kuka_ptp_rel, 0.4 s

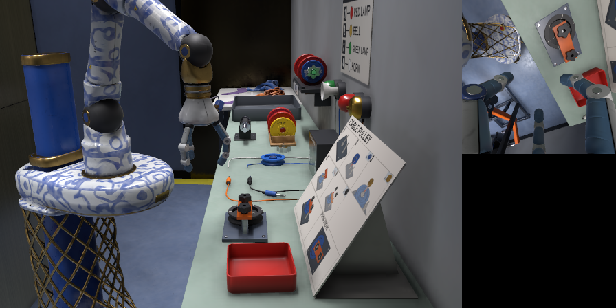R joints 17 11 8 110 -2 59 21, 448 -68 1048, -1 0 -100, 88 -48 -1, 84, tips 0 -55 147, 41 24 147, -41 24 147. Torso joints 555. Base. Camera 1038 -883 1345, -51 82 -27, 85 52 -3

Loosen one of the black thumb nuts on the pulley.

PTP_REL {A1 -8.14, A2 5.06, A3 -6.24, A4 -3.30, A5 1.28, A6 -1.93, A7 49.71}
GRIP(52.2)
SET_thumb({thumb_x 0.0, thumb_y 12.2, thumb_z 0.0})
SET_index({index_x -11.7, index_y -7.1, index_z 0.1})
SET_middle({middle_x 11.7, middle_y -6.8, middle_z 0.1})
